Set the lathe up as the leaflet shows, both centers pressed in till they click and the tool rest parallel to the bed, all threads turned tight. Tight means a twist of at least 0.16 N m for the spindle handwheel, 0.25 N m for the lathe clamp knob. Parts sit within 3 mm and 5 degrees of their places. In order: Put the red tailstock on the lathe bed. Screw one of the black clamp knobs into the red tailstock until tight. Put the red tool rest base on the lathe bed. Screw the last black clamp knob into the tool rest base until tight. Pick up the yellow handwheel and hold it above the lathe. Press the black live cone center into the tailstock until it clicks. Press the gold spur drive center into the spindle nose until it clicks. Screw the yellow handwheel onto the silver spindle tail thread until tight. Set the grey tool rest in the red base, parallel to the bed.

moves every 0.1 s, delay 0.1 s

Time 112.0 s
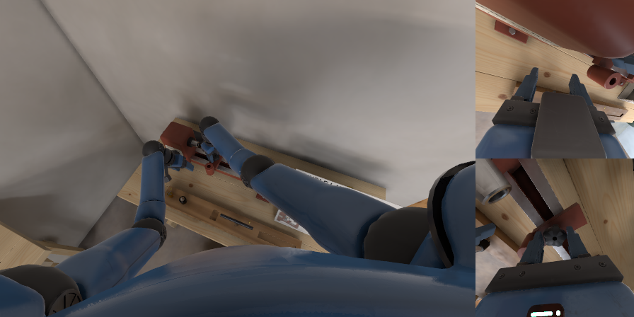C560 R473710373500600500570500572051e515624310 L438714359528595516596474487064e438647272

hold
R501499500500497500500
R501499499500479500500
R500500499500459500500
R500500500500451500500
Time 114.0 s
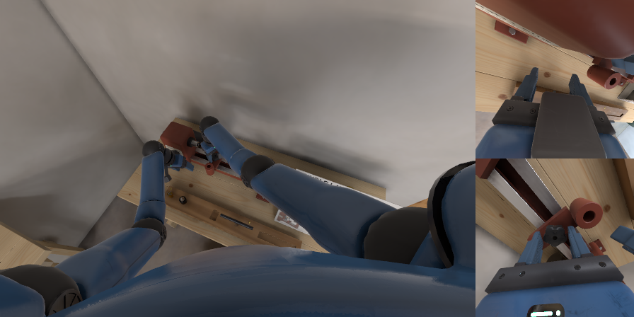C560 R473710373500600500429500430051e515624310 L438714359528595516596474487064e438647272

R500499500500449500500
R500499500500450499500
R500500500500449499500
R500500500500449500500
R500500500500449500500
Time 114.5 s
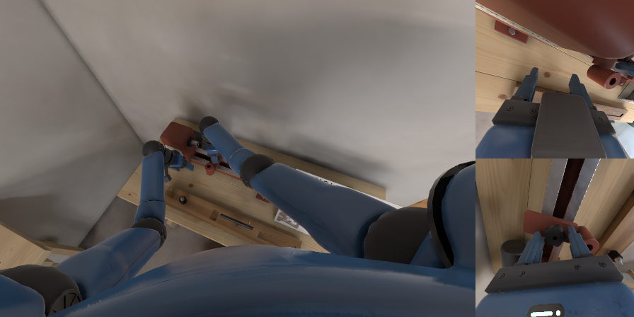C560 R473710373500600500517500402051e515623310 L438714359528595516596474487064e438647272

R501500499500449500500
R500499499500449500500
R500500500500453500500
R500499500500471500500
R500499500500490500500
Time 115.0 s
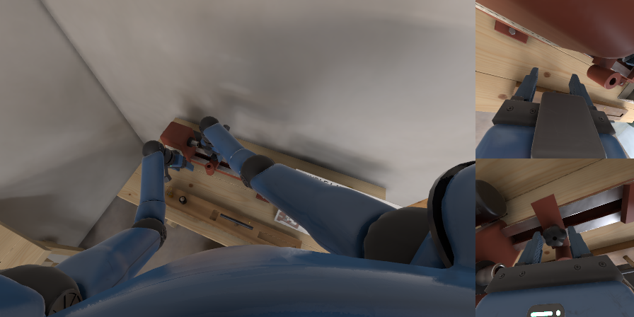C560 R473710373500600500588500452051e515624310 L438714359528595516596474487064e438647272

R500500500
hold
R500500500500500500460
R500499500500500500460
R500499500500500500460
hold
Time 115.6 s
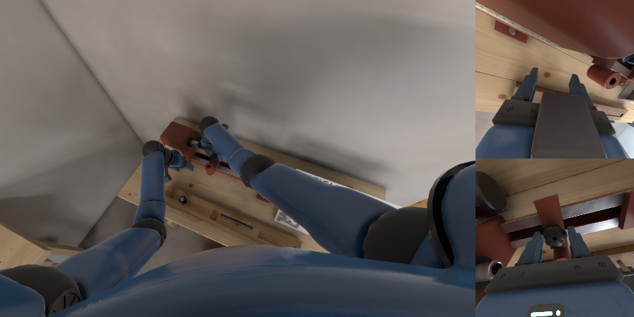C560 R473710373500600500590500456051e515624310 L438714359528595516596474487064e438647272

hold
R500500499500500500460
R500500500500504500500
R500500500500522500500
R500500500500541500500
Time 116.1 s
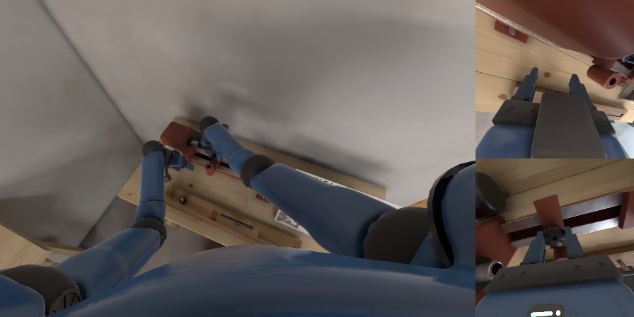C560 R473710373500600500589500454039e515624310 L438714359528595516596474487064e438647272

R500500500500549500500
R500500500500551500500
R500500500500551500500
R500500500500551500500
R500500500501551500500
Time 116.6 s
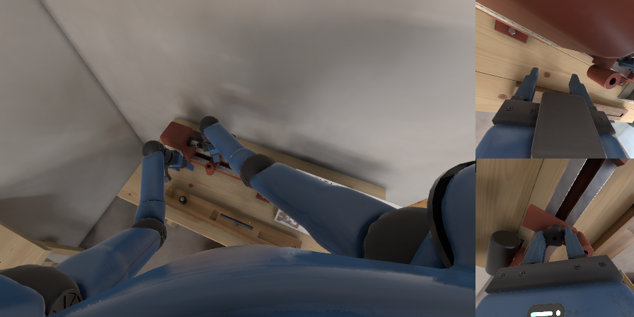C560 R473710373500600500521500402039e515623311 L438714359528595516596474487064e438647272

R500500500501551500500
R500500500501551500500
R500500500501551500500
R500500500501551500500
R500500501501551500500
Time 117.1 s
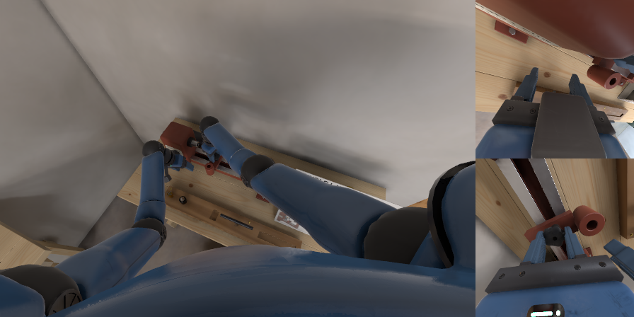C560 R473710373500600500432500427039e515624310 L438714359528595516596474487064e438647272

R500500501501551500500
R500500501501551500500
R500500501501551500500
R500500501501551500500
R500500501501551500500
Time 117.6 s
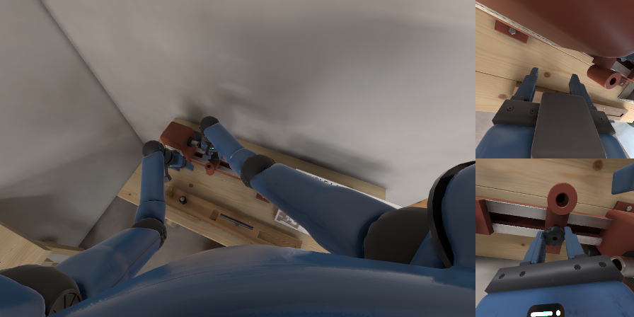C560 R473710373500600500401500515039e515624310 L438714359528595516596474487064e438647273

R500500501500551500500
R500500501500551499500
R501500500500551499500
R501500500500551500500
R501500500500551499500
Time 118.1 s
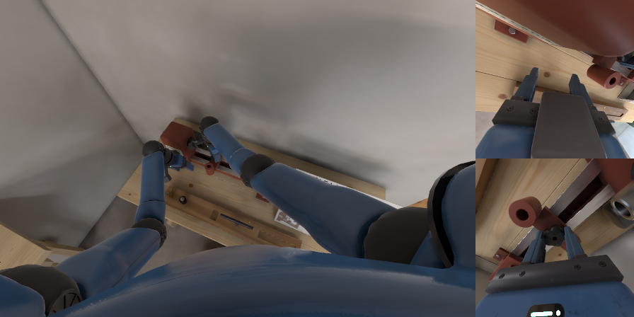C560 R473710373500600500456500590039e515623311 L438714359528595516596474487064e438647273

R501500500500551499500
R501500500500551500500
R501500500500551500500
R501500500500547500500
R501500500500529500500
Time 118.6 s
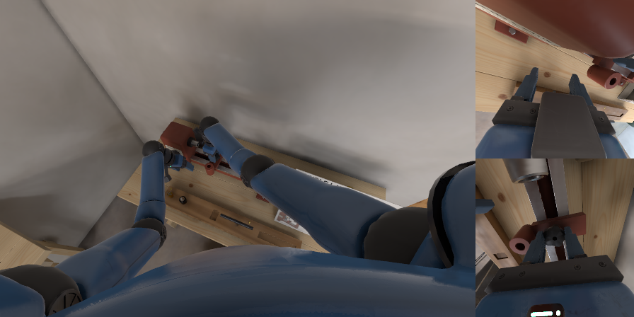C560 R473710373500600500549500587039e515624310 L438714359528595516596474487064e439647272

R501500500500511500500
hold
hold
R501500500500499500512
hold
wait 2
